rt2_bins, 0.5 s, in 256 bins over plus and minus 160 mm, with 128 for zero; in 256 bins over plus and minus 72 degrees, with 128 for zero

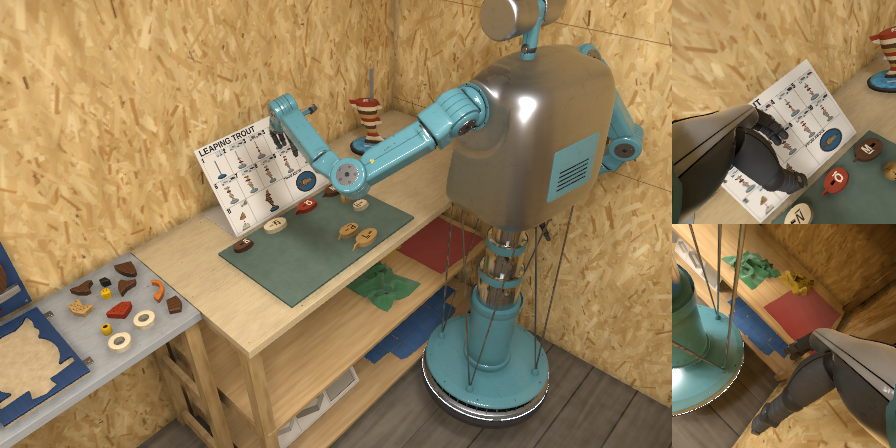R 100 -281 638, -28 3 -96, 91 34 -25, 96, tips 15 -12 123, 21 106 124, 4 106 125. L 491 477 1109, 0 -23 -97, -100 -2 0, 58, tips 15 -10 124, 21 -83 125, 4 -83 125. Base. Camera -851 1167 1950, 67 -42 -61, -56 -82 -5

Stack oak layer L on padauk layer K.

0 128 128 128 128 128 128 0 128 128 128 128 128 128 128 128 128 65 110 80 128 128 138 100 128 128 128 128 128 128 128 128 128 128 128 128
